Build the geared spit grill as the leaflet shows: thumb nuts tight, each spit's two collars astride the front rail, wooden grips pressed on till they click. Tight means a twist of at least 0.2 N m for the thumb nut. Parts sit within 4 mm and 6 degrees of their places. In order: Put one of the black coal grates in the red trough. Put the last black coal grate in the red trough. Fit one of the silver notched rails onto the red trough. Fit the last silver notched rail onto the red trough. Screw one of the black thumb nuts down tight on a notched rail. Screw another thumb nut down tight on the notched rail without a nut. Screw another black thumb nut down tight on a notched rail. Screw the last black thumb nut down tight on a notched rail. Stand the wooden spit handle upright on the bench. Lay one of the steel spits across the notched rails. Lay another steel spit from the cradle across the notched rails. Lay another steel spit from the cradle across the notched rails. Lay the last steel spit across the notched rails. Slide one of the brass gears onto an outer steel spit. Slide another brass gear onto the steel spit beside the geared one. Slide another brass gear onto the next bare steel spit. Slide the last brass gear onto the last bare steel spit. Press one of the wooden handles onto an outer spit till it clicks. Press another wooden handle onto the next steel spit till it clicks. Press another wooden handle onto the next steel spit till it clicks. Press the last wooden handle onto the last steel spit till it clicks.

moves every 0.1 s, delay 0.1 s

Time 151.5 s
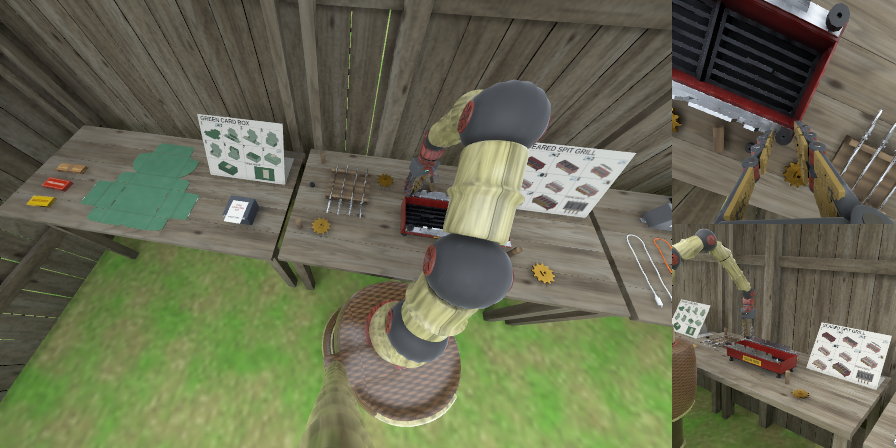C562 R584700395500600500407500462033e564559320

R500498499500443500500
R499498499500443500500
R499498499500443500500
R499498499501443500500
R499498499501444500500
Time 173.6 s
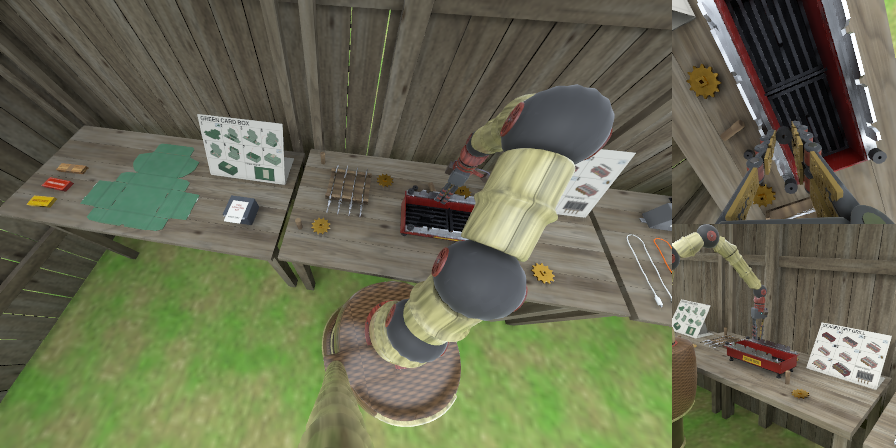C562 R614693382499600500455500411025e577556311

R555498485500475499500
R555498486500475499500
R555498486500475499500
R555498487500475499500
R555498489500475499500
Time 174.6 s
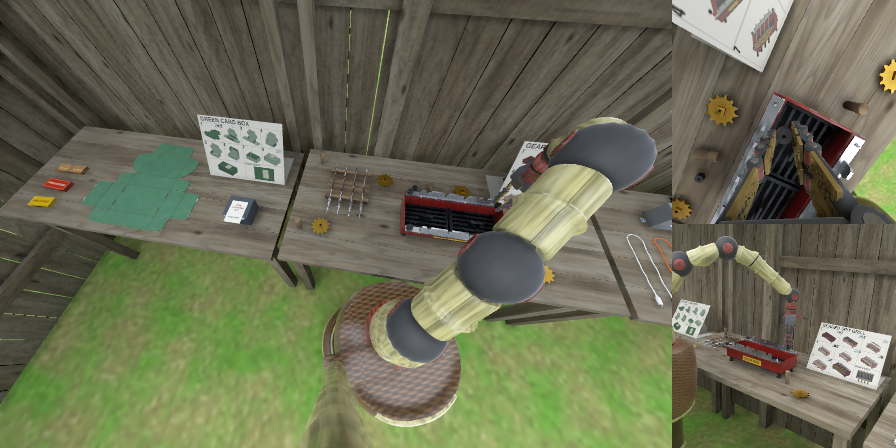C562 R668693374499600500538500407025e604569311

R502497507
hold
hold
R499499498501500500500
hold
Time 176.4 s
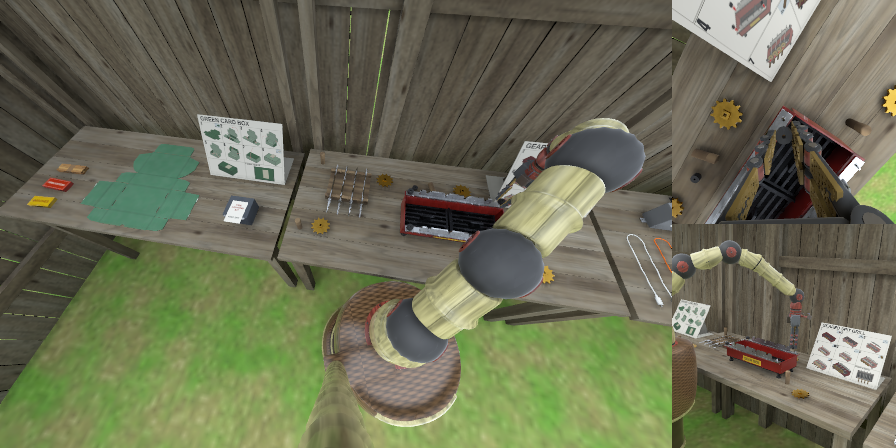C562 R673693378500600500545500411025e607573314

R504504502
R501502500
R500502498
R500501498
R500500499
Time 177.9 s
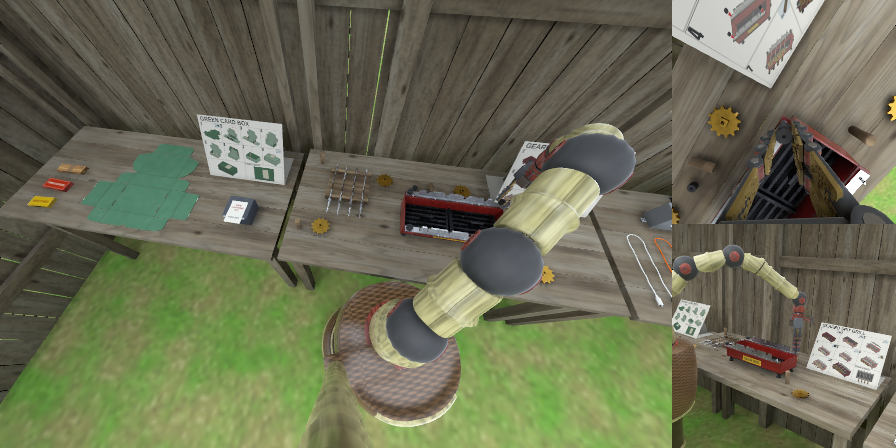C562 R676698379500600500545500411024e609577315

hold
hold
R499500499
R499502499
R499503499
R499502499500504500500
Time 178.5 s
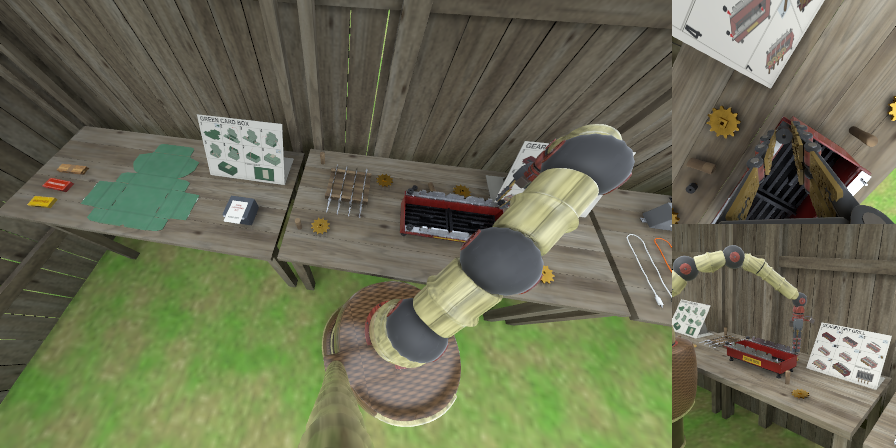C562 R676699380500600500545500411024e610578315

R499501498500523500500
R499501498500543500500
R499501498500555500500
R499501498500558500500
R499501498500558500500
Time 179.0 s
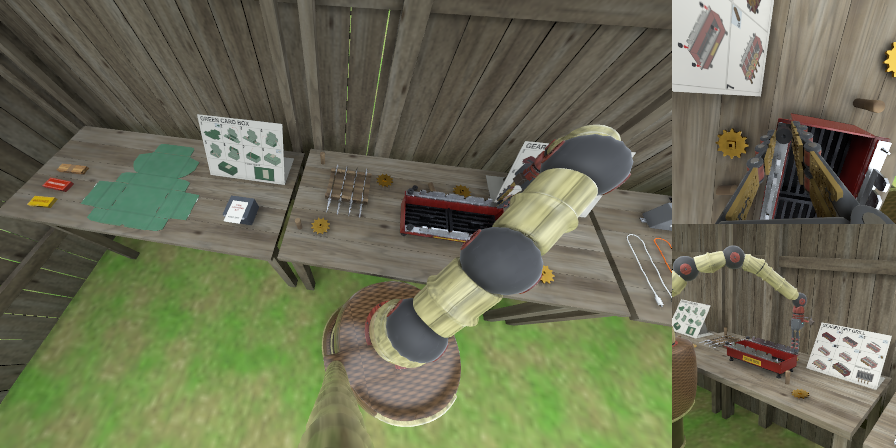C562 R676699380500600500497500400024e610578316

R499501498500558500500
R499501498500558500500
R498501498500558500500
R498501497500558500500
R498501497500558501500
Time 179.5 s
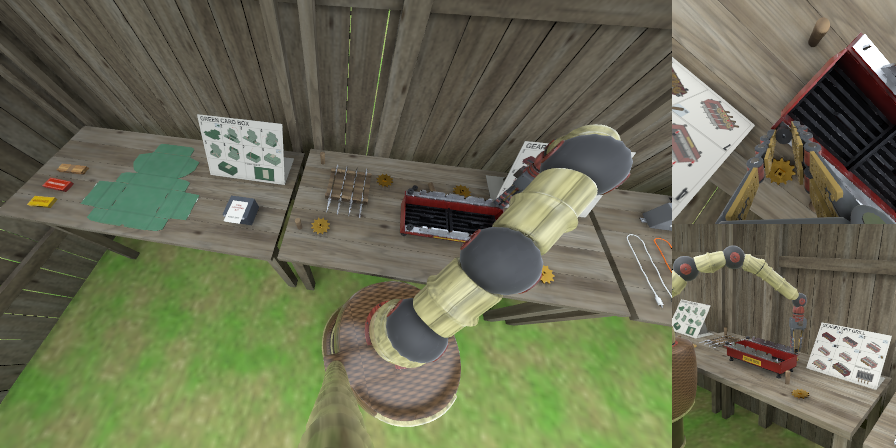C562 R676699380500600500413500450024e610578316

R498501497500558501500
R498501497500558500500
R498501497500558500500
R498501497500559501500
R498501497500559500500
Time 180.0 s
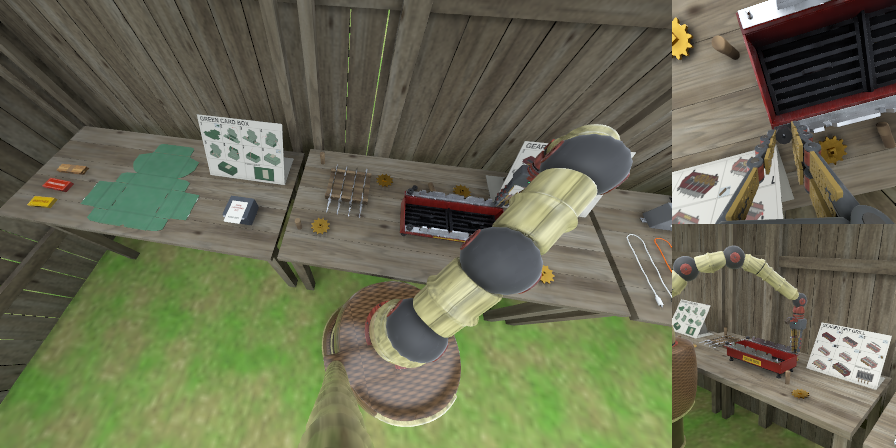C562 R676699380500600500412500547024e610578316

R497501497500558500500
R497501497501558500500
R497501498501558500500
R497501498500558501500
R497501498500558501500
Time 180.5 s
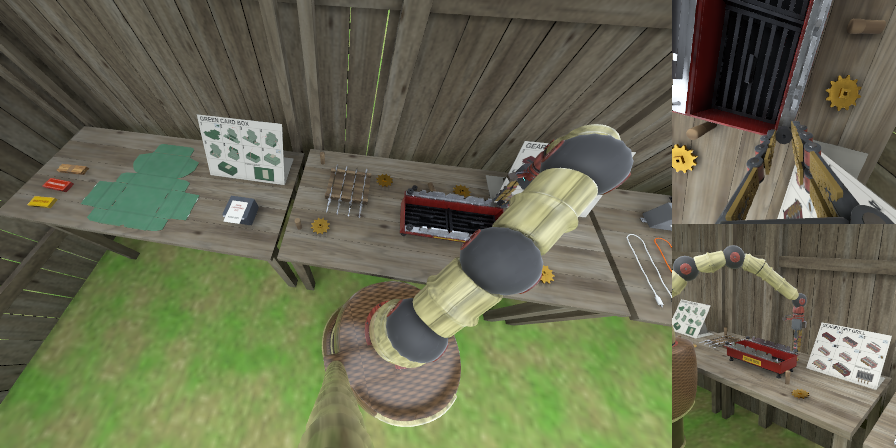C562 R676699380501600500495500600024e609578315

R497501498501558501500
R497501498501558501500
R497501498501558501500
R497501498501558500500
R497501499500558500500
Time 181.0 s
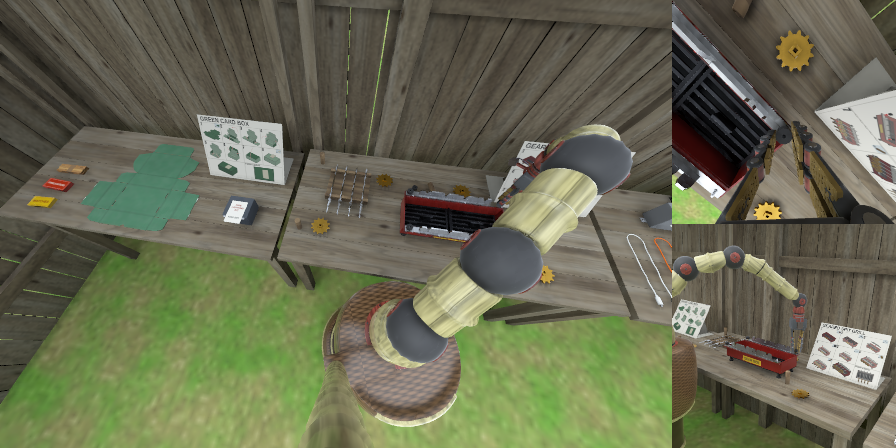C562 R676699380500600500582500557024e610578316

R498501499500558500500
R498501499501558500500
R498501499501555500500
R498500499501536500500
R498500499500515500500
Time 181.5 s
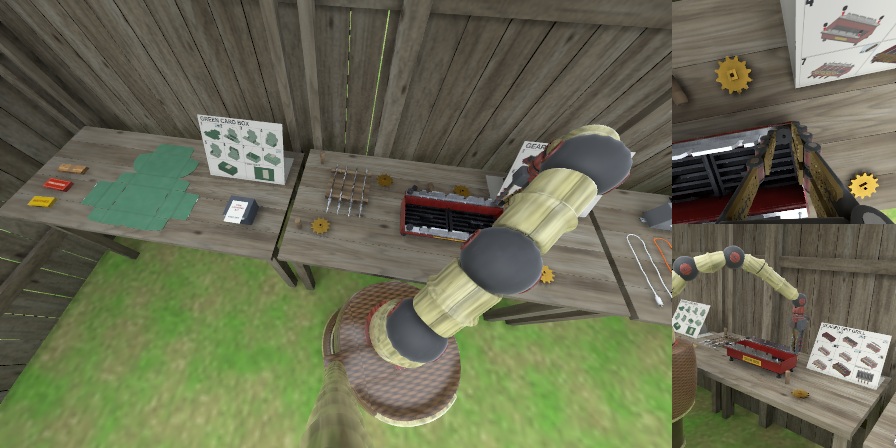C562 R676699380500600500592500462024e610578316

hold
hold
R498500499500500500510
R498500499500500500509
hold
hold
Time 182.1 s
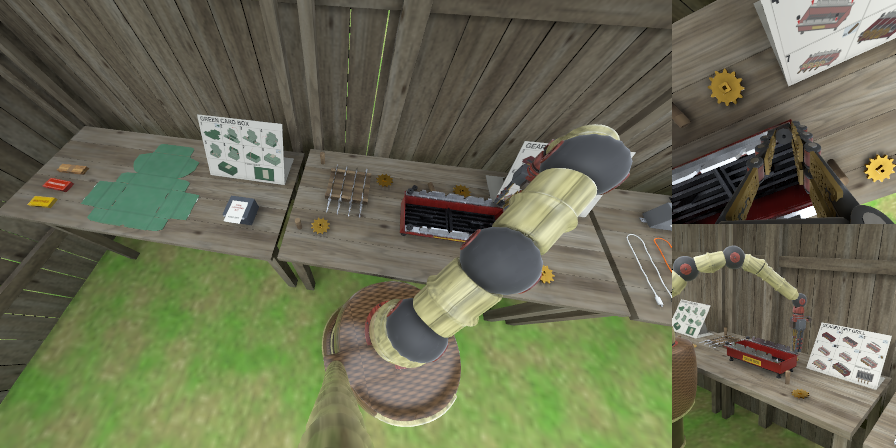C562 R676699380500600500587500450025e610578316

hold
R500497498501500500500
R500497498501496500500
R499498498500478500500
R499498499500457500500
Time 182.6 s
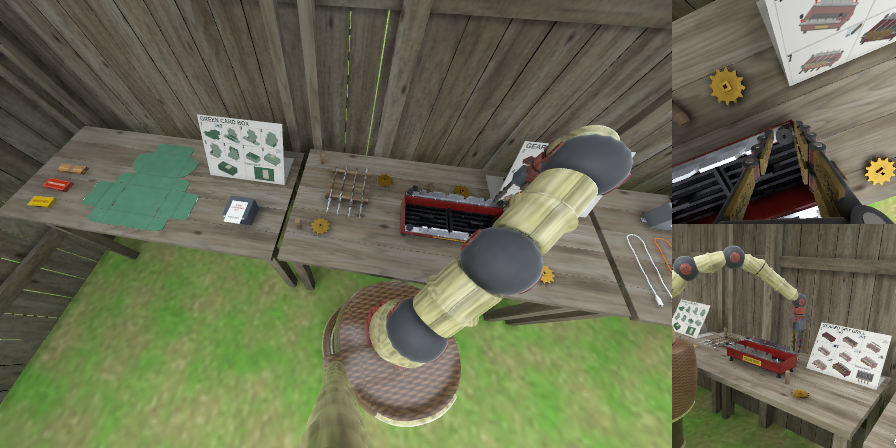C562 R676700380500600500589500454034e610578315

R499498499500446500500
R500497499500443500500
R499498499500443500500
R499498499500443500500
R499498498500443500500
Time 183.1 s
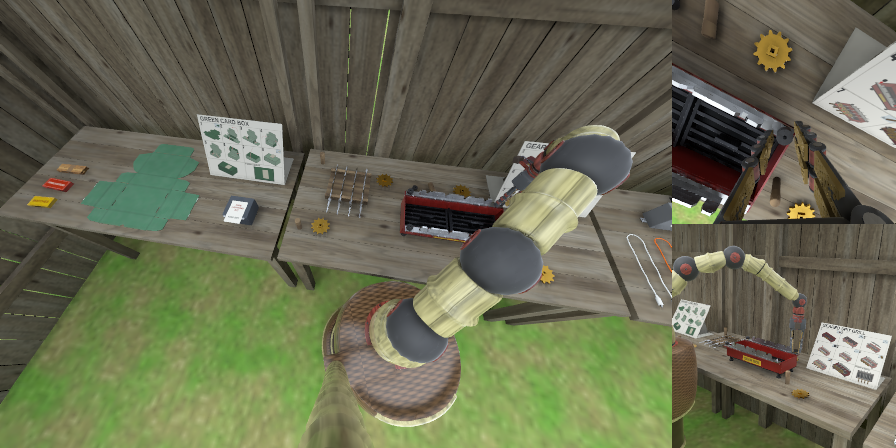C562 R676700380500600500589500546033e610578316

R499497498500443500500
R499498499500443500500
R499498499500443500500
R499498499500443500500
R499497499500444500500
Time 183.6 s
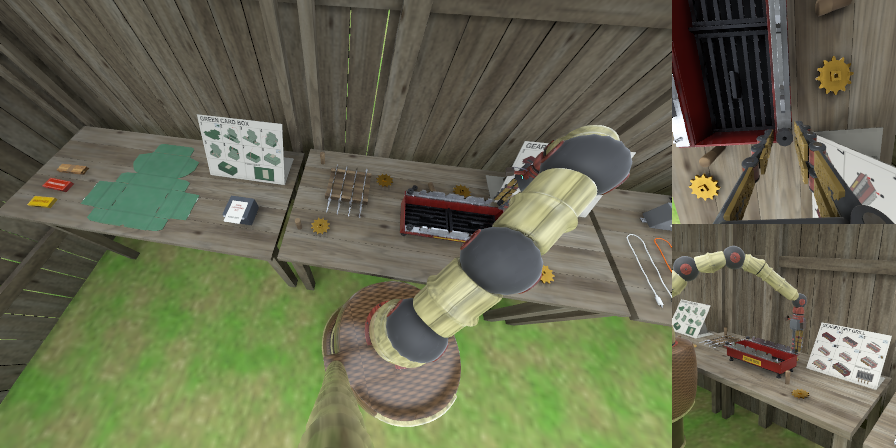C562 R676700380500600500507500600033e610578316

R499498499500444500500
R499498499500443500500
R499498498500443500500
R500497498500443500500
R500498498500443500500
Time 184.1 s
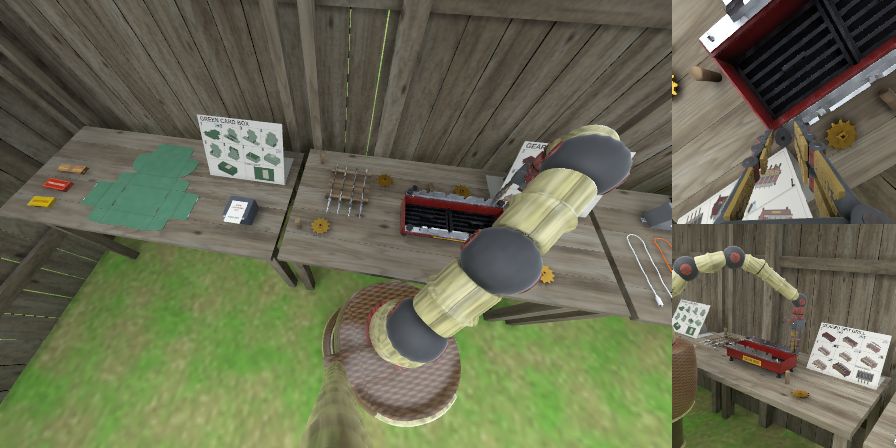C562 R676699380500600500420500560033e610578316

R499498499500443500500
R499498499500443500500
R499498499501443500500
R499498499501443500500
R499498499500444499500
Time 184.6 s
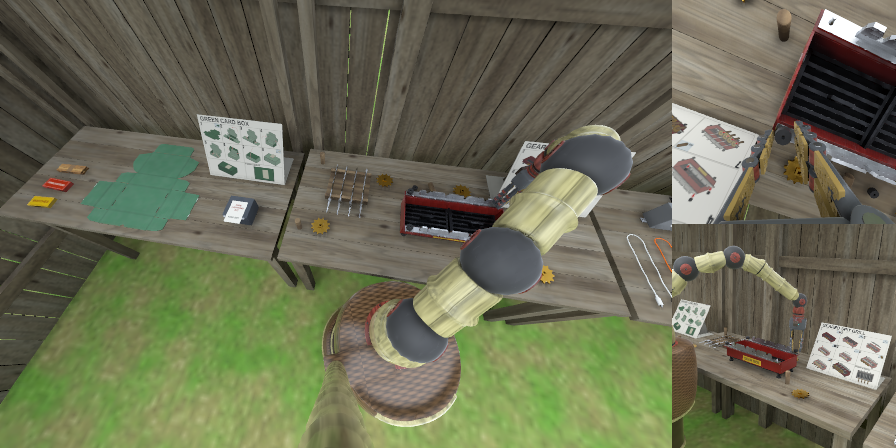C562 R676699380499600500407500464033e610578315

R499497499500444499500
R499497499500443500500
R499498498500443500500
R499498499500443500500
R499498499500443500500
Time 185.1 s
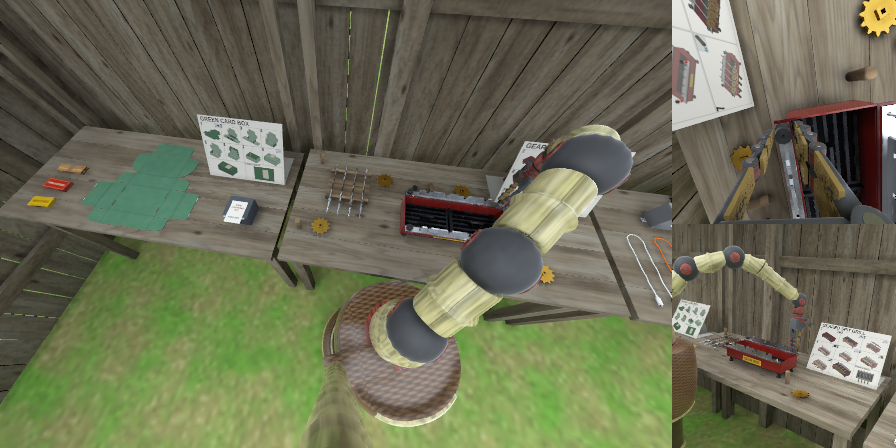C562 R676699380500600500481500402033e610578315

R499497499500447500500
R499498498500466500500
R499498498500486500500
hold
R499498499501500500467
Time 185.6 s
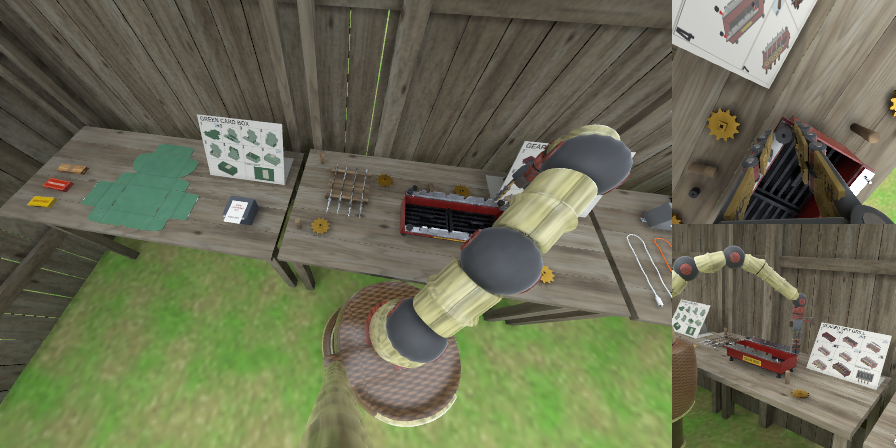C562 R676699380500600500541500409033e610578316

hold
hold
hold
hold
hold
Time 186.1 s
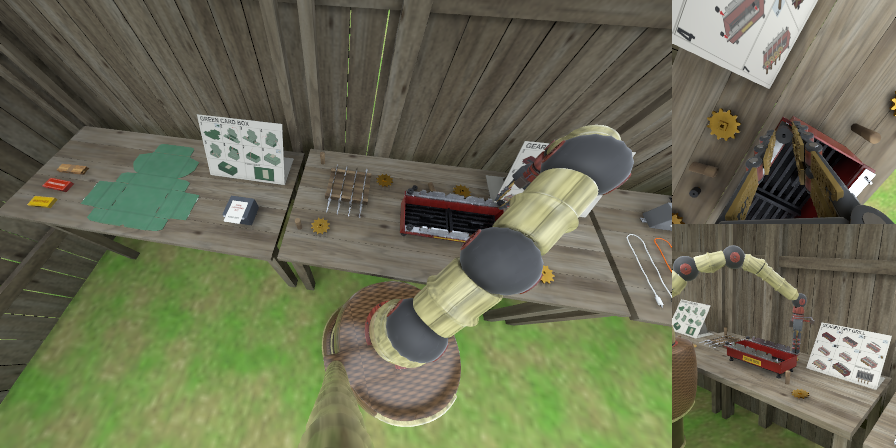C562 R676699380500600500541501409026e610578315

hold
hold
R499498499500504500500
R499498499500523500500
R499498499500543500500
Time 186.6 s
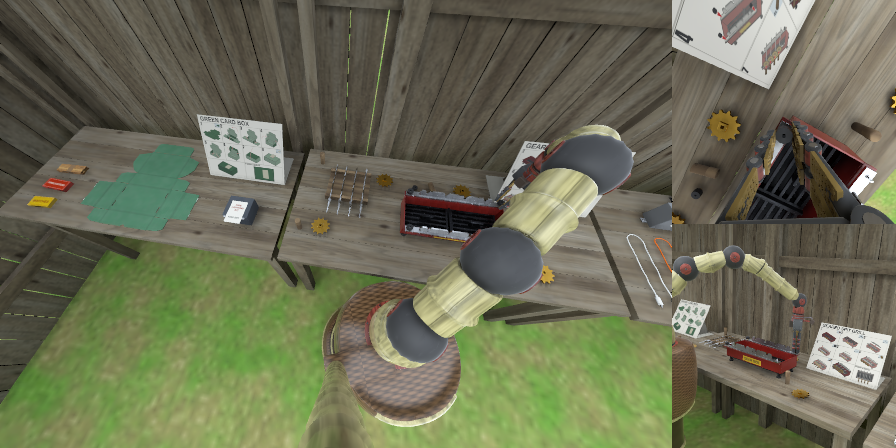C562 R676699380500600500536500407025e610578315

R500498499500554500500
R500498498500556500500
R500498498500557500500
R499498498500557500500
R499498497499557500500
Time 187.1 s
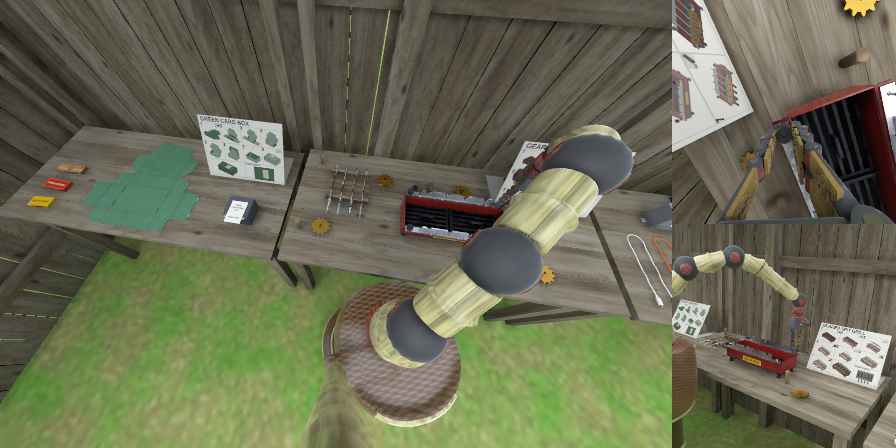C563 R676699380500600501445501417025e610578315

R499498497499557500500
R499498497500557501500
R499498497500557501500
R498498496500557501500
R498498496499557500500
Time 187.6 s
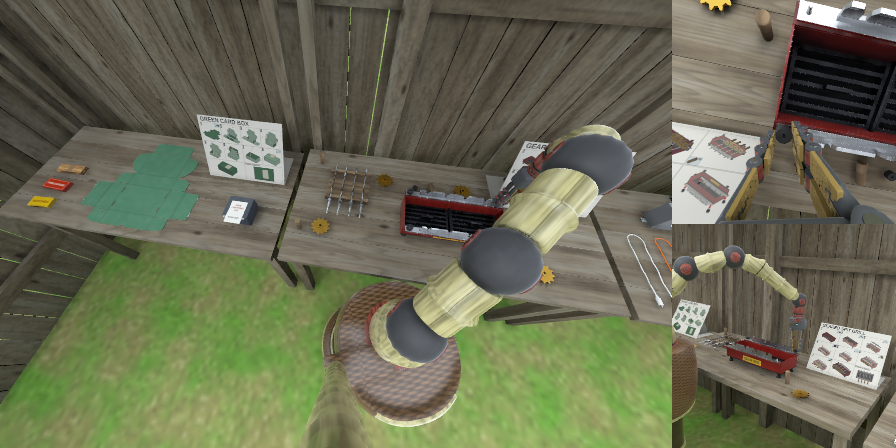C563 R676699380500600501400500502025e609578315

R498498496499557501500
R497498497500557501500
R497498497500557501500
R498497498500557500500
R498497498500557501500
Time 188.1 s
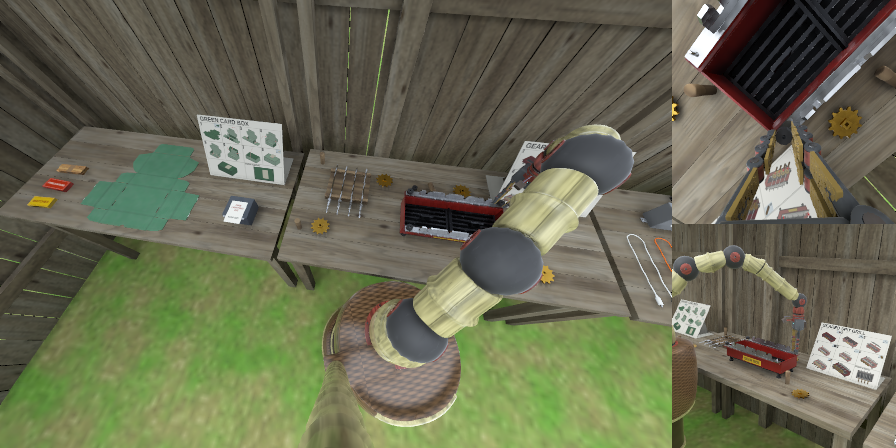C562 R676699380500600500449500586024e609578315

R498497498500557501500
R498497498500557500500
R498497498500557500500
R498497498500557500500
R498497498501557500500
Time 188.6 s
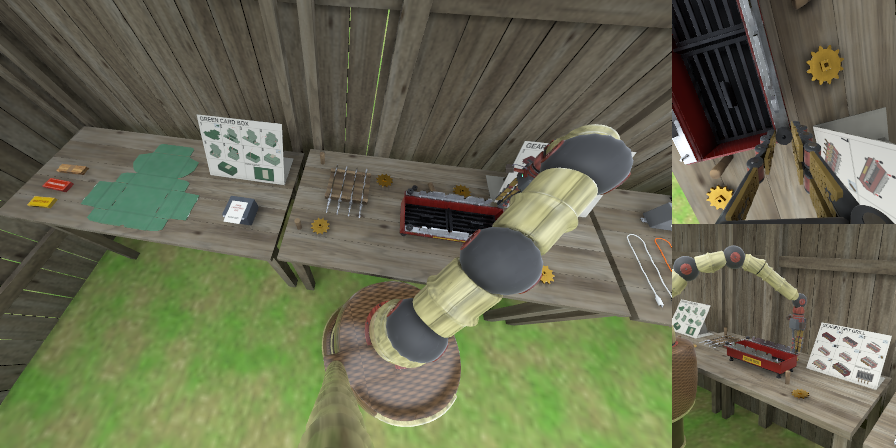C563 R676699380500600500546500589024e609578315

R498497498501557500500
R498497498501557500500
R498497498501557500500
R498497498501557500500
R498497498500557500500
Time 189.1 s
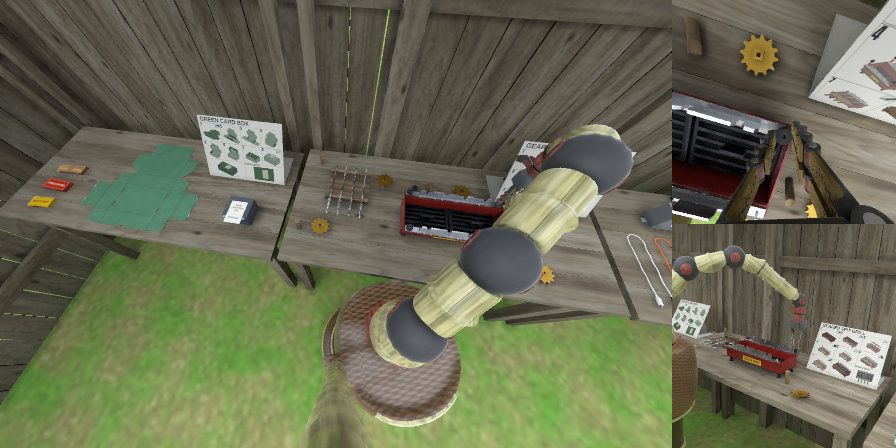C563 R676699379500600500600500509024e609578315

R498497498500553500500
R498497498500534500500
R498497498500514500500
hold
hold
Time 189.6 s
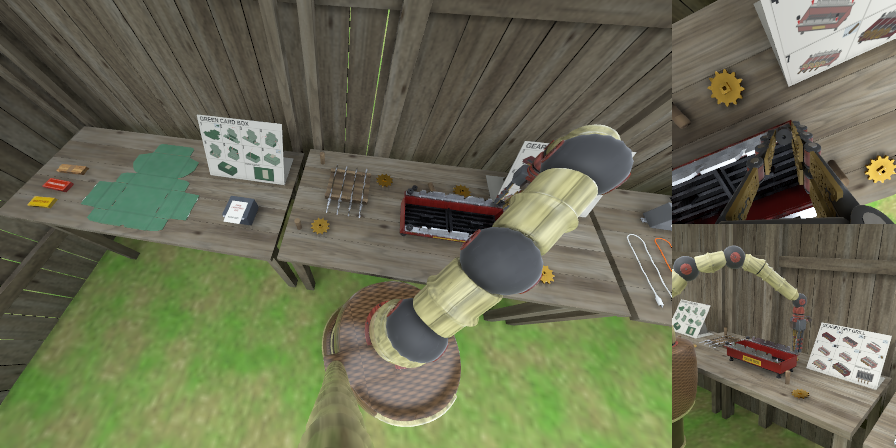C563 R676700379500600500586500450024e609578315

R498497498500499500510
R498497498500499500509
hold
hold
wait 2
R500499499500496500500
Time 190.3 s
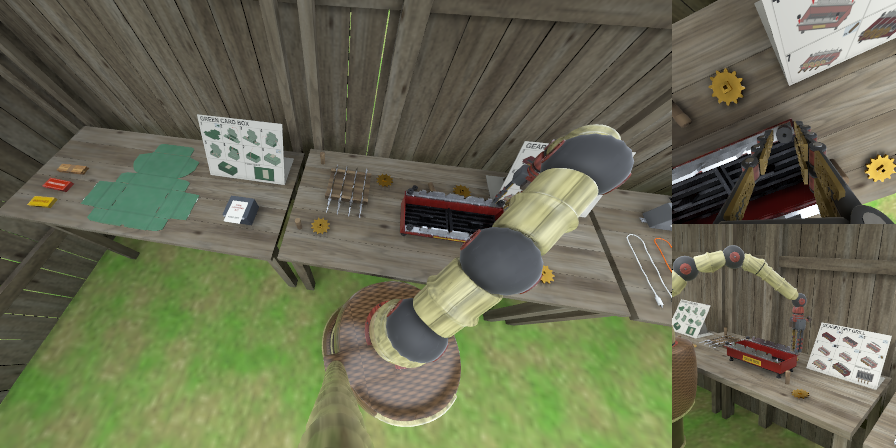C562 R676699380500600500587500450033e610578315

R499498499500478500500
R499498499500457500500
R499497499500446500500
R499498499500443500500
R499498499500443500500
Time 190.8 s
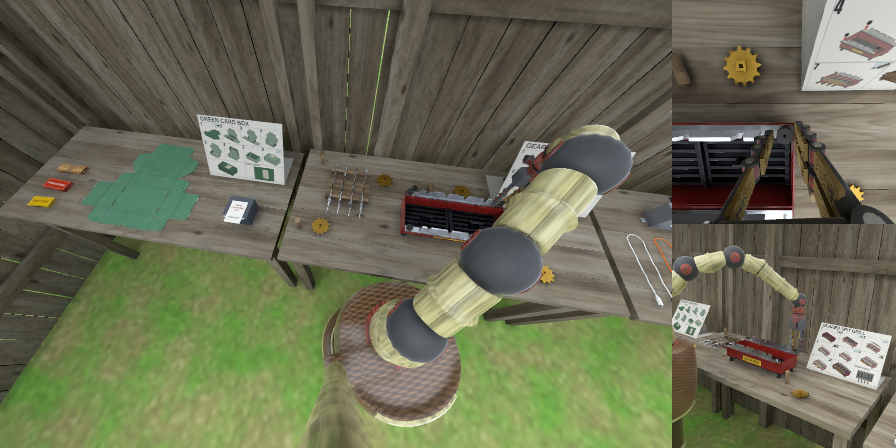C562 R676699380500600500600500498033e610578316

R499498498500443500500
R499498498500443500500
R499498498500443500500
R499498499500443500500
R499498499500443500500
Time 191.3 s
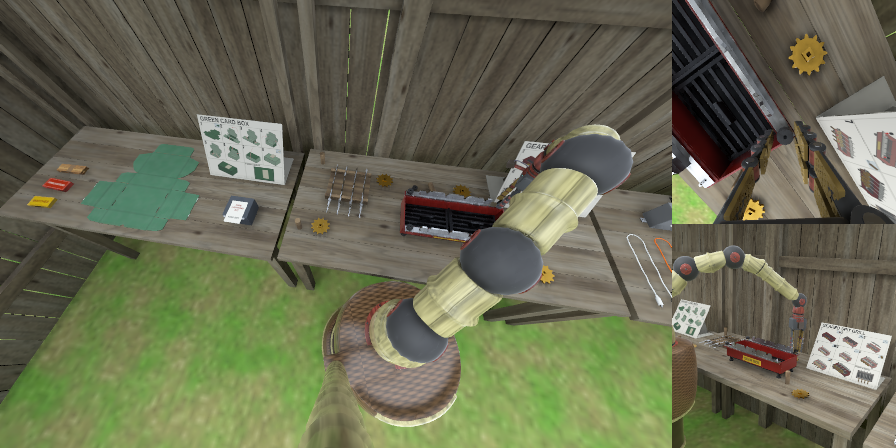C562 R676699380500600500555500584033e610578315

R499498499500444500500
R499498499500444500500
R500498499500443500500
R500498499500443500500
R499498498500443500500
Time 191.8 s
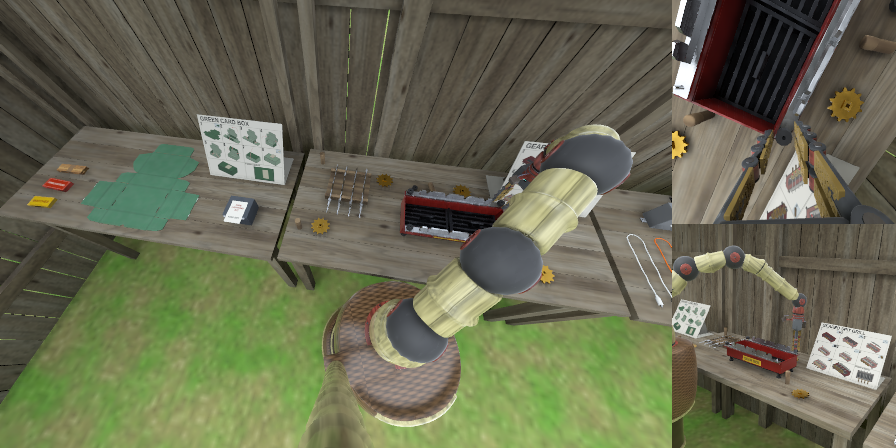C562 R676699380500600500459500591033e610578316

R499498498500443500500
R499498499500443500500
R499498499500443500500
R499498499500443500500
R499498499500443500500
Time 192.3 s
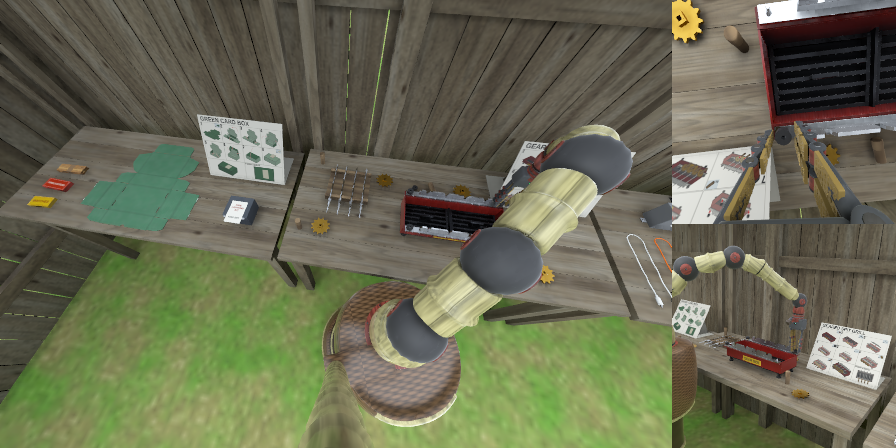C562 R676699380500600500401500513033e610578316

R499498499500444500500
R499498499500444500500
R499498498501443500500
R499498498501443500500
R499498498500443499500
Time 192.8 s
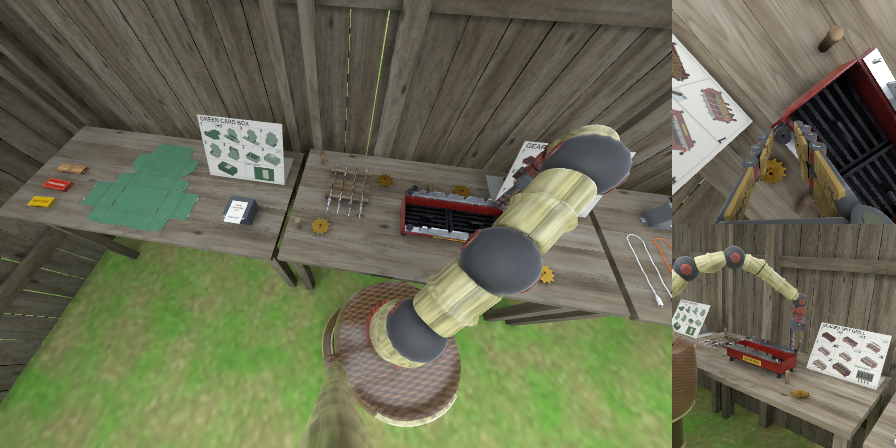C562 R676699380500600500436500423033e610578315

R499498499500443499500
R499498500500443500500
R499498499500447500500
R500498499500466500500
R499498498500486500500
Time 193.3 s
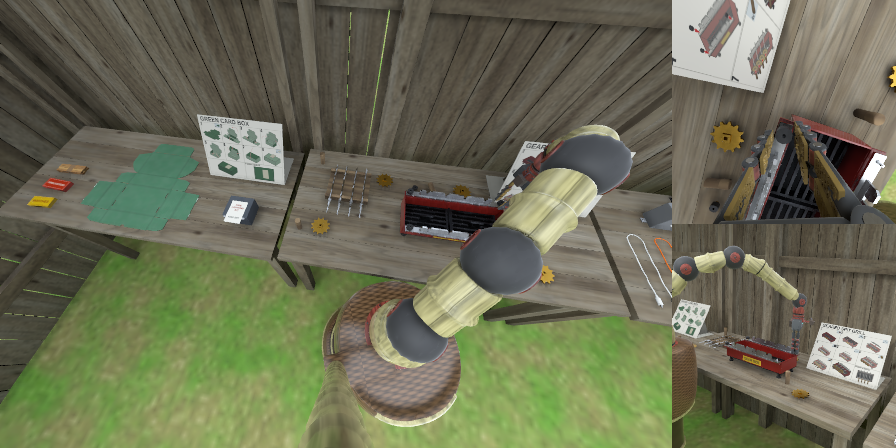C562 R676699380500600500529500404033e610578316

hold
R499498498500500500467
hold
hold
hold
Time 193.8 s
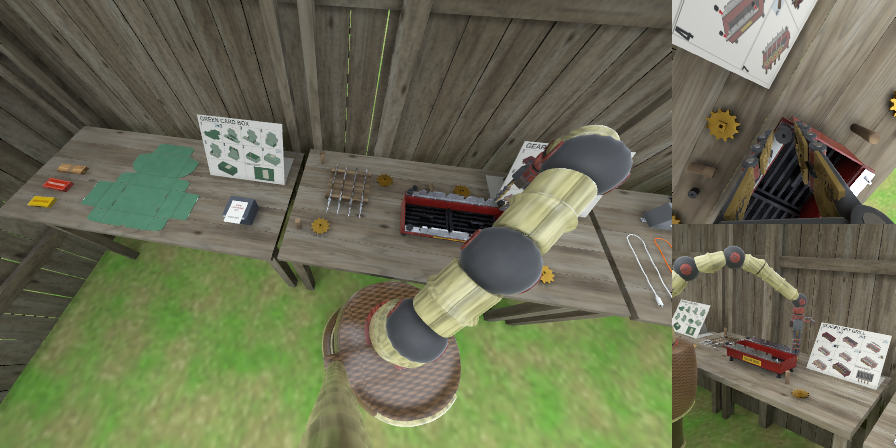C562 R676700380500600500541500409033e610578316

hold
hold
R499498499500504500500
R499497499500523500500
R499497499501543500500
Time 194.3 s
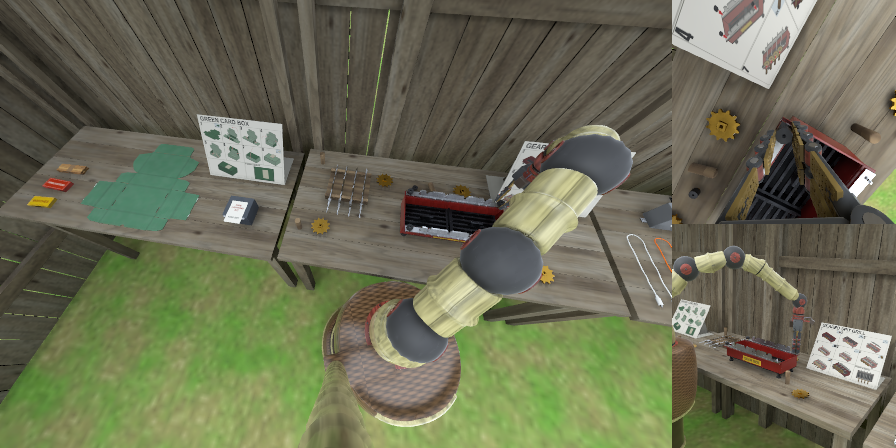C562 R676700380500600500539500408025e610578315

R499497498501554500500
R499497498500556500500
R499497498500557500500
R499497498500557500500
R499497497500557500500
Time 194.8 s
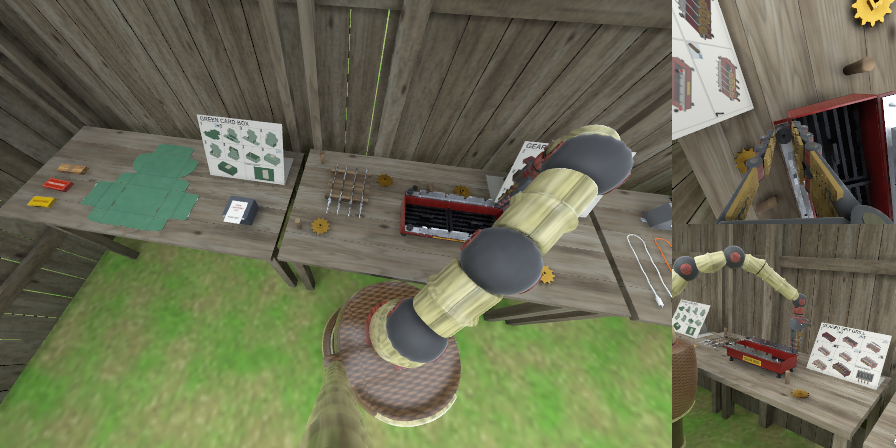C563 R676700380500600500454500411025e609578315

R499497497500557500500
R499497497500557500500
R499497497500557500500
R498497497500557500500
R498497497500557500500
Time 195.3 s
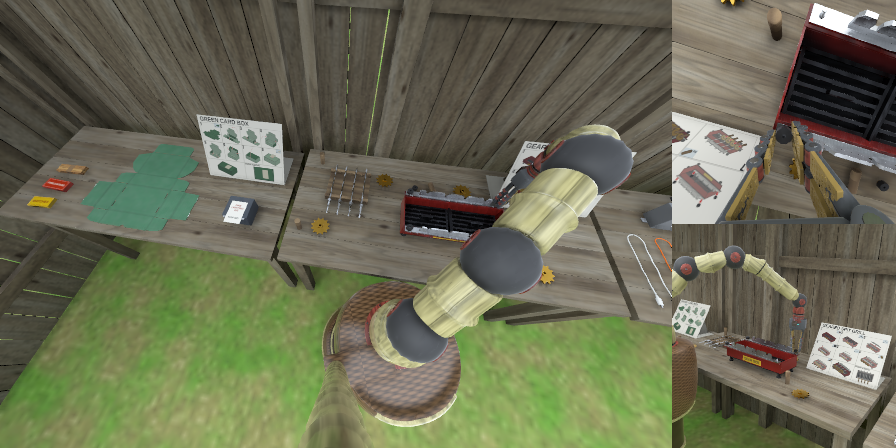C563 R676700380500600500400500492025e609578315

R498497497500557501500
R498497497500557501500
R497497497500557501500
R497497498500557500500
R498497498500557500500
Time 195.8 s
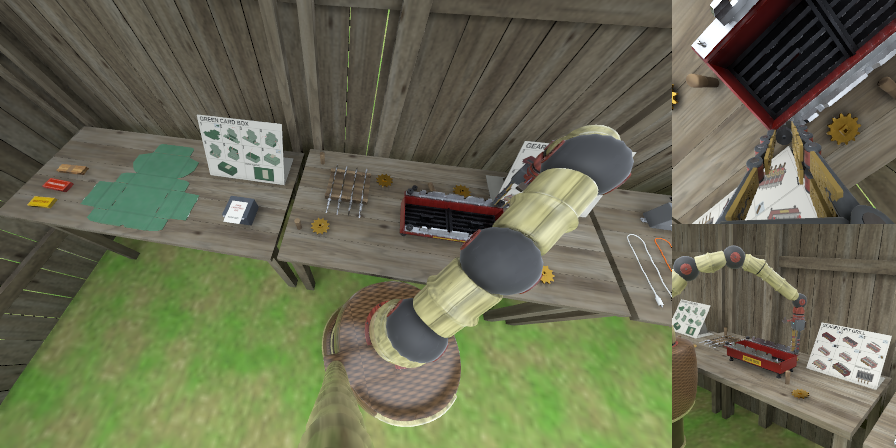C563 R676700379500600500440500580025e609578315

R498497498500557501500
R498497498500557501500
R498497498500557500500
R498497498501557500500
R498497498501557500500
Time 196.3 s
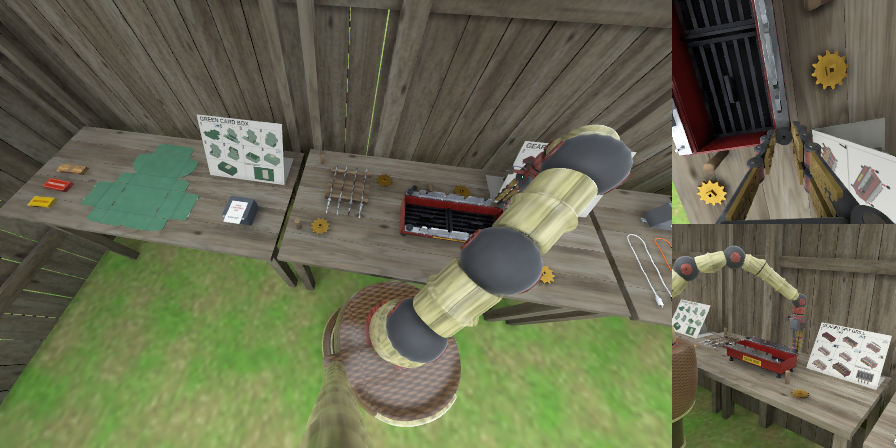C563 R676700379500600500536500593024e609578315

R498497498501557500500
R498497498501557500500
R498497498501557500500
R498497498500557500500
R498497498500557500500
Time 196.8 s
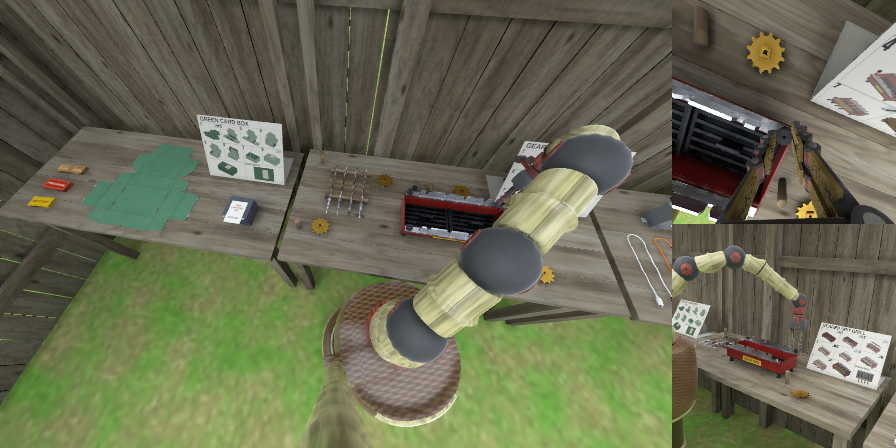C563 R676700379500600500598500519024e609578315

R498497498500553500500
R498497498500534500500
R498497498500514500500
hold
hold
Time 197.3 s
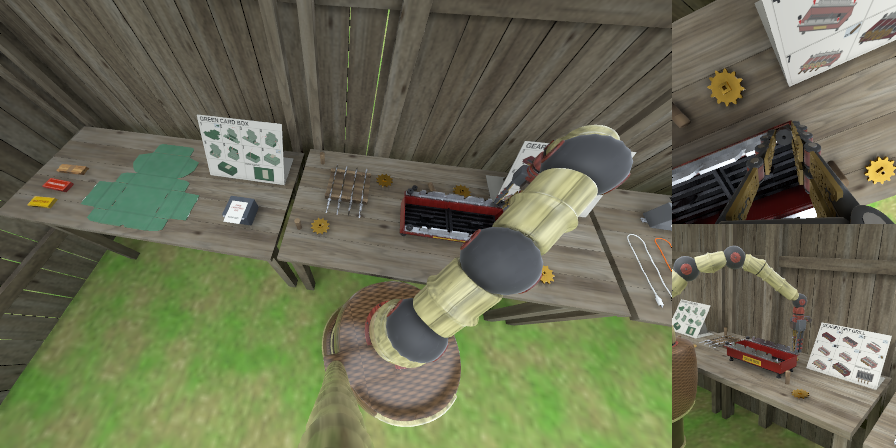C563 R676700380500600500587500450024e609578315

R498497498500500500510
R498497498500499500509
R498497498500499500500
hold
hold
hold
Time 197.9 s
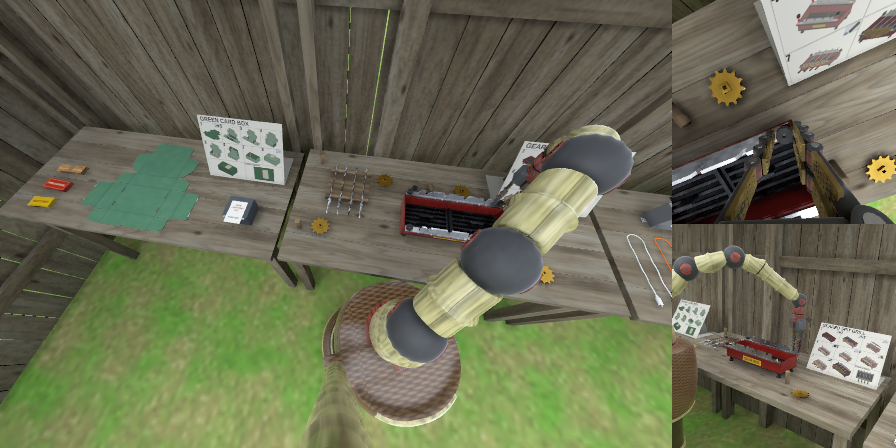C562 R676699379500600500587500450032e610578315

R499499499500496500500
R499498499500478500500
R499498499500457500500
R499497499500445500500
R499498499500443500500
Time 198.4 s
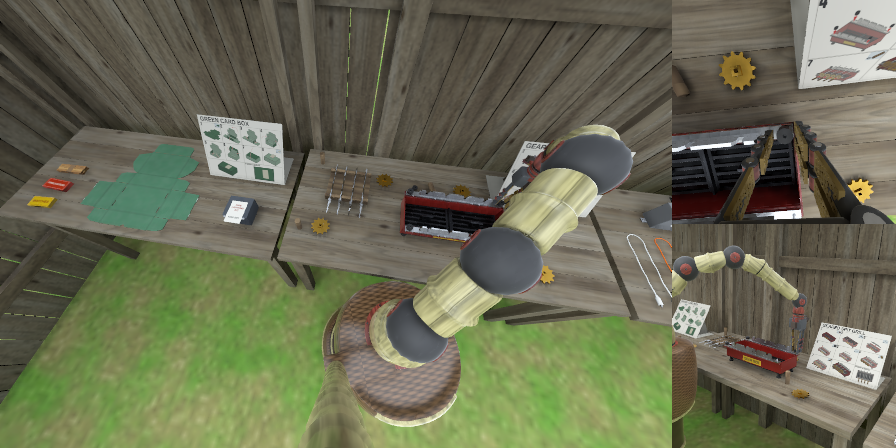C562 R676700380500600500599500488033e610578315

R499498499500443500500
R499498498500443500500
R499498498500443500500
R500498498500444500500
R500498499500444500500
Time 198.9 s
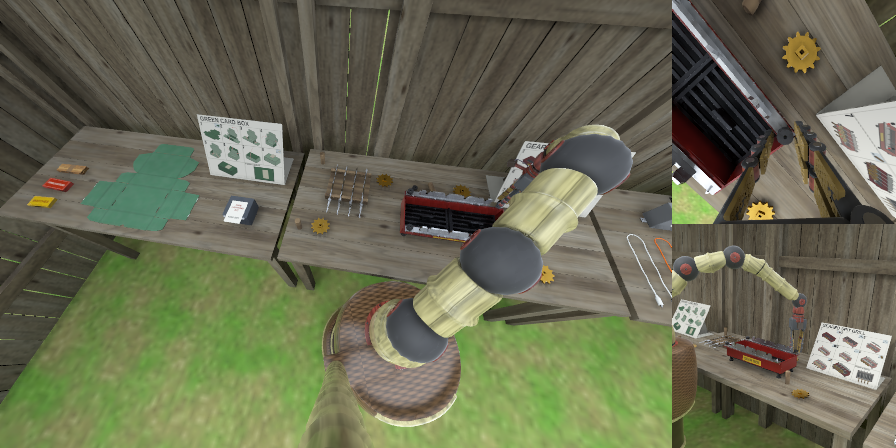C562 R676699380500600500563500578033e610578316

R499498499500443500500
R499498499500443500500
R499498499500443500500
R499498499500443500500
R499498498500443500500
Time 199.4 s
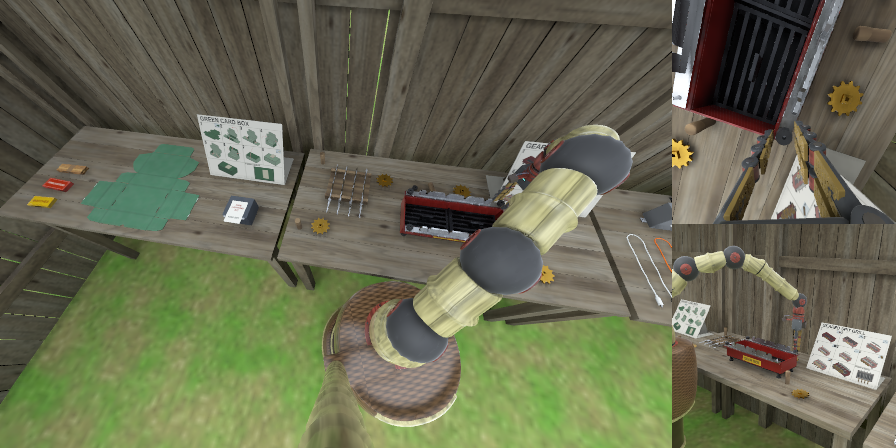C562 R676699380500600500468500595033e610578316

R499498498500443500500
R499498499500443500500
R499498499500443500500
R499498499500443500500
R499498499500444500500
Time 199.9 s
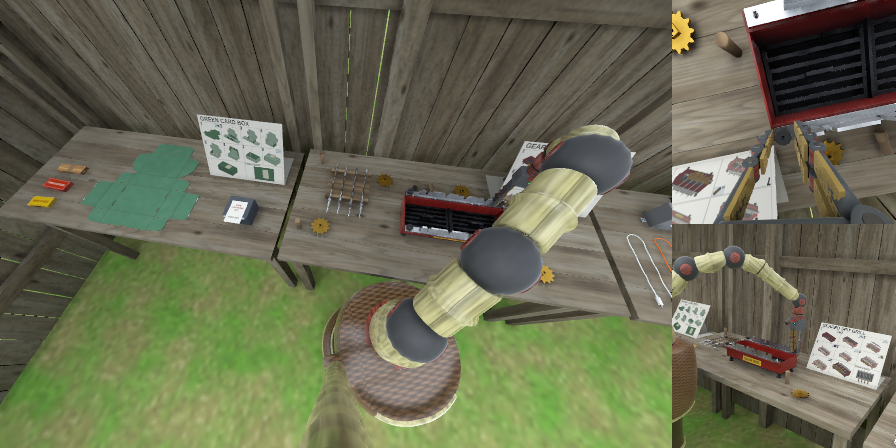C562 R676700380500600500403500523033e610578316

R499498499500444500500
R499498499500443500500
R499498499500443500500
R499498498501443500500
R499498498501443500500
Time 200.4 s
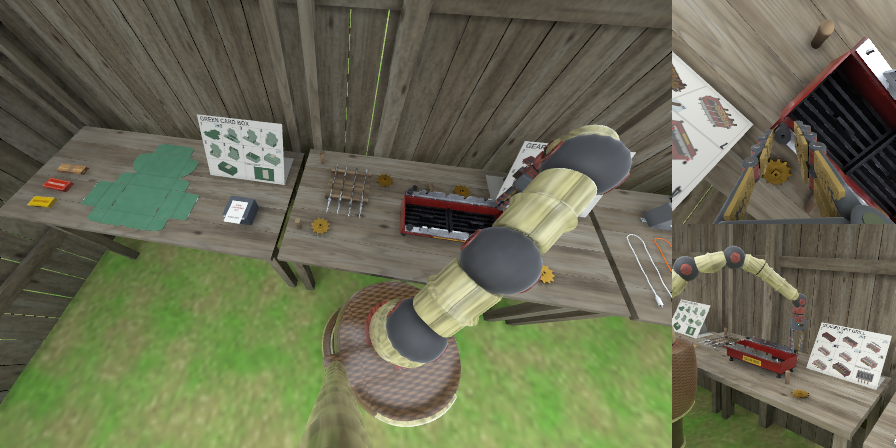C562 R676700380500600500428500430033e610578316

R500498498500443500500
R500498499500443499500
R499498500500443499500
R498498499500447500500
R499498499500466500500
